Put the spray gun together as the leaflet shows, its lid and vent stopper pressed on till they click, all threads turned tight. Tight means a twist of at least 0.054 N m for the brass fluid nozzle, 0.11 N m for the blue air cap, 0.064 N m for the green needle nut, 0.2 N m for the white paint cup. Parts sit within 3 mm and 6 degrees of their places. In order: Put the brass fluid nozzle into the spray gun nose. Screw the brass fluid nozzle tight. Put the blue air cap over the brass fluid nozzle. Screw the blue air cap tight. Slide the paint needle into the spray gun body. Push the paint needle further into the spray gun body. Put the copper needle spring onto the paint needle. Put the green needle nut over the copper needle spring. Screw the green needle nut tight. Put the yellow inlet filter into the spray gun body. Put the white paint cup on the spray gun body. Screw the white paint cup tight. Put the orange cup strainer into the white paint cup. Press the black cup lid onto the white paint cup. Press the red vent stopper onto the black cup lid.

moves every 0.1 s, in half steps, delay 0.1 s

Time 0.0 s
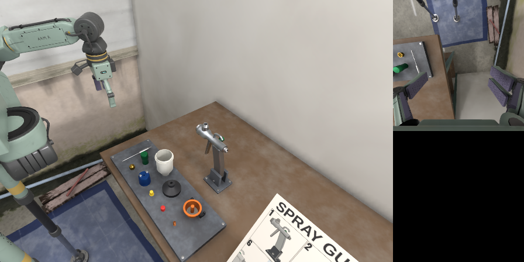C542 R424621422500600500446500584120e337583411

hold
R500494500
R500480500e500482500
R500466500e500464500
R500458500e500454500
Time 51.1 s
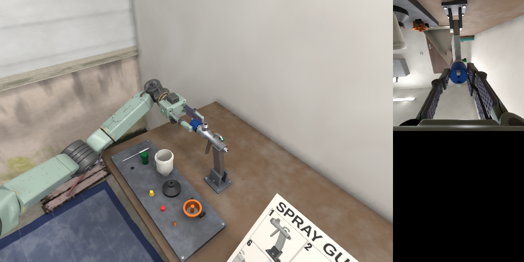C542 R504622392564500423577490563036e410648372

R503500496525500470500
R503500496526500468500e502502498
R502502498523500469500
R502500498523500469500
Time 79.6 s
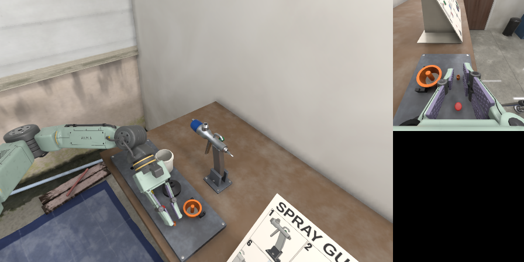C542 R491650325551558436422500437020e372636375

hold
R500502498
R500500500500500500487
hold
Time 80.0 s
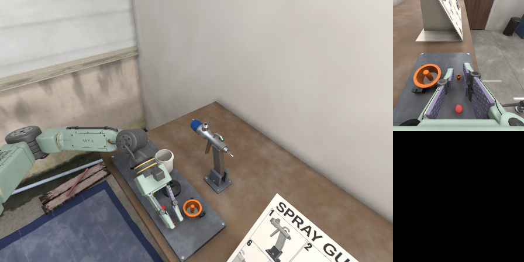C542 R491652324551558436422500437020e373636375

R500500500
hold
hold
hold
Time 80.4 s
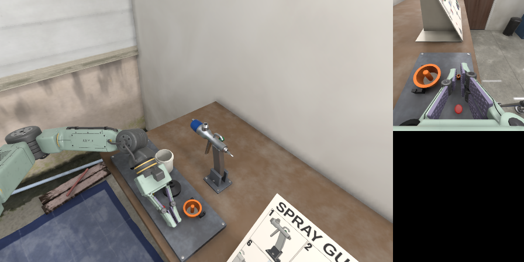C542 R491652324551557436422500437008e373637375

R500498500500500500497
R500490500
R500480500
R500464500
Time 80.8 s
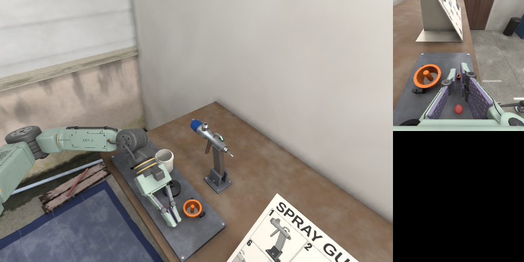C542 R491651324551557436422500437008e373636375

R500452500e505472509
R500464500e499474508
Re497488504
R500500500
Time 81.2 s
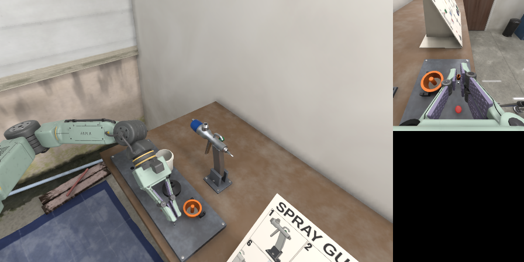C542 R491644324551558436422500437007e373631376

hold
R502496500502500500500
R508480503507500505500
R519460509518500515500
